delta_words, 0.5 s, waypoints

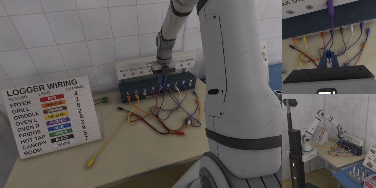R 90 406 664, -2 99 12, 99 0 15, 14. Base. Camera 568, -3 58 81, 100 5 0

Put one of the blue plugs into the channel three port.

R left 73 down 68 away 12 ccw 5 close 14 B500500500
